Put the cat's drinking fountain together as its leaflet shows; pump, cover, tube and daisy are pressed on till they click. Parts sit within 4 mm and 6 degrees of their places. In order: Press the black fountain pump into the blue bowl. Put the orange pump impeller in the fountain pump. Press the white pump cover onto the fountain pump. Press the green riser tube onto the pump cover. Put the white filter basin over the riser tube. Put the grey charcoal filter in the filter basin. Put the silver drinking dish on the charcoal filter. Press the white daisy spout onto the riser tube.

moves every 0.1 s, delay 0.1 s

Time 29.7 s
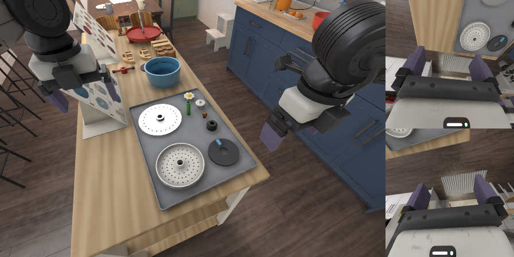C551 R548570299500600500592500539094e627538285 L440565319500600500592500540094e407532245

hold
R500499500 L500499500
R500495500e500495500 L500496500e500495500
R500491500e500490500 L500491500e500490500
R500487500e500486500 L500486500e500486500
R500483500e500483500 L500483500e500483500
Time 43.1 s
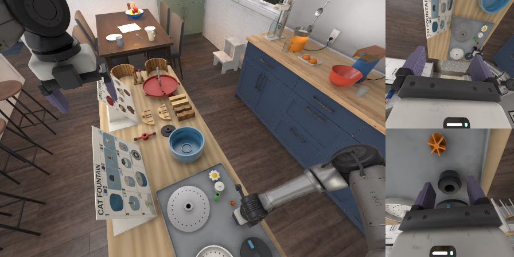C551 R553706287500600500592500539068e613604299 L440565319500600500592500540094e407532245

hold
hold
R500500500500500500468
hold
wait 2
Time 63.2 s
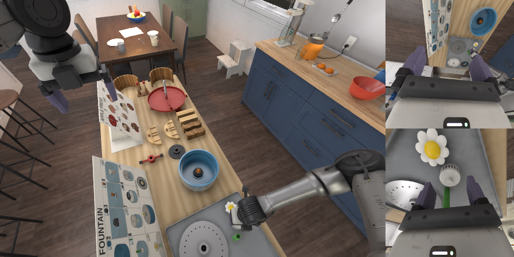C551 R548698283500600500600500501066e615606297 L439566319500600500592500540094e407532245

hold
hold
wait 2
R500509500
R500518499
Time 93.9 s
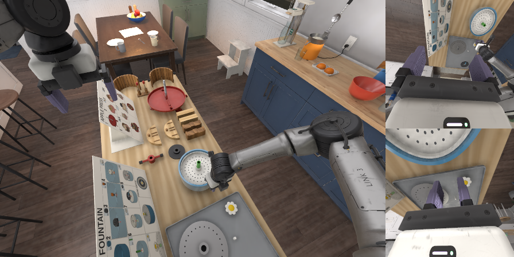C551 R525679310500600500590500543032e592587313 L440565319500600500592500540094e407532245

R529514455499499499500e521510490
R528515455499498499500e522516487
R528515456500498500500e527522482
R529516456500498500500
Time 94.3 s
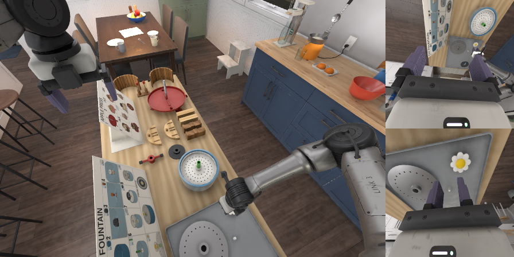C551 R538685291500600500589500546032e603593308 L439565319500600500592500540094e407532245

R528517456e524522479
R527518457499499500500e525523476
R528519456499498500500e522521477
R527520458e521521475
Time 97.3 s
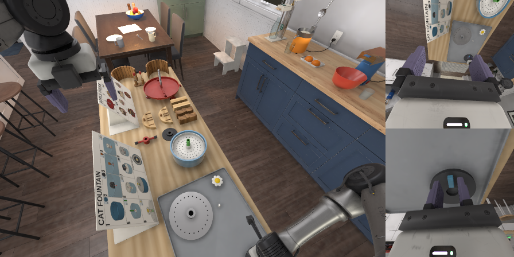C551 R561703256500600500588500547032e622612288 L440565319500600500592500540094e407532245

R500511500
R500507500
hold
hold
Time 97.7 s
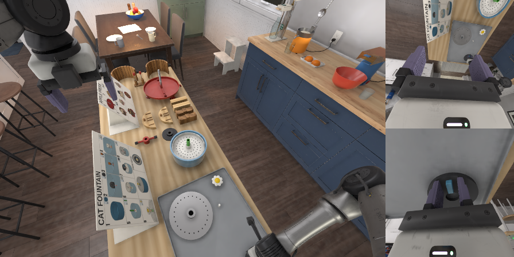C551 R562707256500600500589500545032e621615288 L439565319500600500592500540094e407532245

R500500500500500500468
hold
hold
hold
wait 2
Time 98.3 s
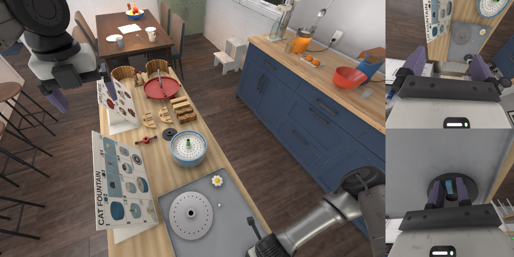C551 R562708256500600500589500545024e621615288 L440565319500600500592500540094e407532245

hold
hold
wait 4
R499500501
hold
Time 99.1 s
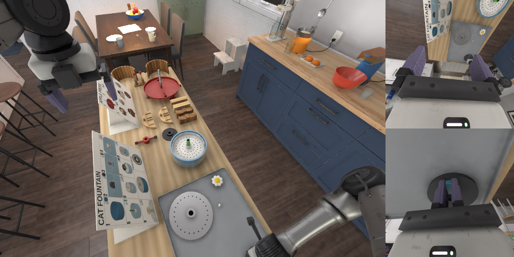C551 R562708256500600500589500545011e621615288 L440565319500600500592500540094e407532245

hold
R500500501
hold
R500498500
R500492500
R499485502
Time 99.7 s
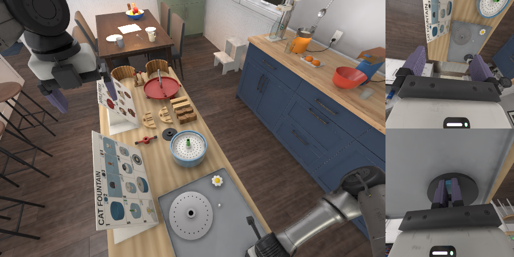C551 R562707256500600500589500545011e621614288 L440565319500600500592500540094e407532245

R492479514
R483477527500501500500
R477478537
R476481540
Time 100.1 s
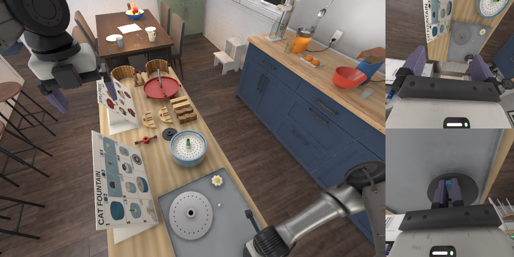C551 R558699262500600500590500544011e622609290 L440565319500600500592500540094e407532245

R474484541500501500500e483486520
R473484542
R474484543
R475485542500501500500
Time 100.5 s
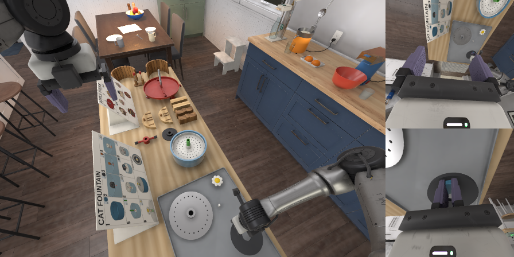C551 R546691280500600500590500543011e615603298 L439565319500600500592500540094e407532245

R473485542
R473485543
R474485543500501500500
R474486542
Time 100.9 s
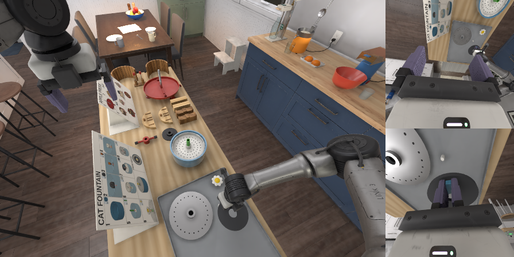C551 R534684299500600499591500542011e606599305 L440565319500600500592500540094e407532245

R473486542501501500500e475490514
R474486542
R474487543500501500500
R473488543
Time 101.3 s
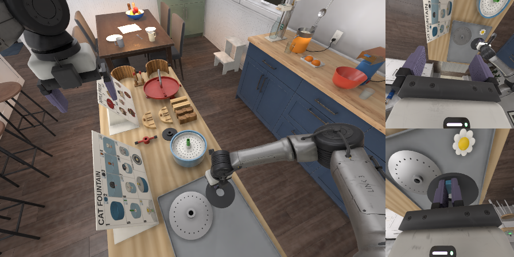C551 R523678318500600500591500541011e595595310 L439565319500600500592500540094e407532245

R473488543
R474488543501501500500
R474491542
R475493539
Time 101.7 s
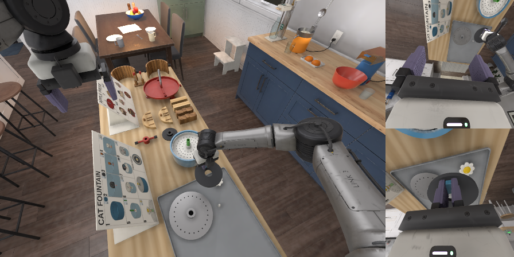C551 R511673337500600499592500540011e582594314 L440565319500600500592500540094e407532245

R482498529
R490502518
R496504508
hold
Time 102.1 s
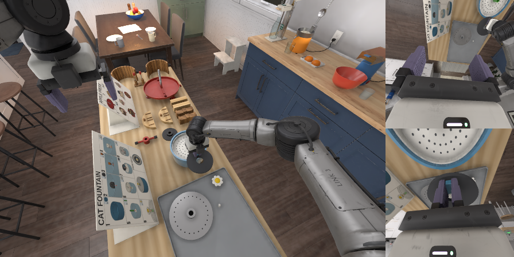C551 R502672350500600499592500539011e570595315 L440565319500600500592500540094e407532245

hold
hold
B505500500
B516500500
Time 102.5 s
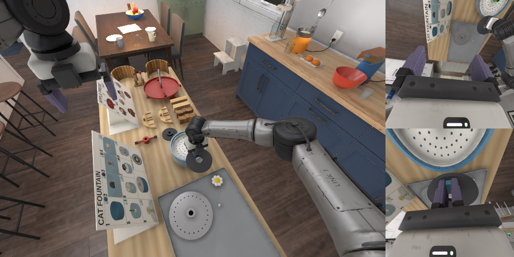C551 R502672350500600500592500539011e569595315 L440565319500600500592500540094e407532245

B531500500
B544500500
B551499499
B552499499
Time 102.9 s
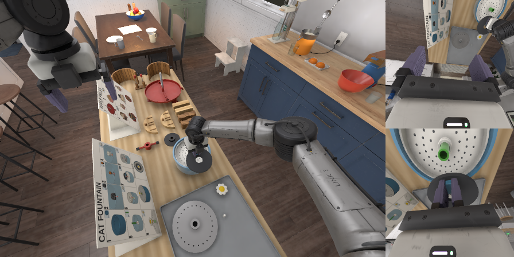C551 R502672350500600500592500539011e570595313 L439565319500600500592500540094e408532243

B548500500
B538500500
B523500500
hold
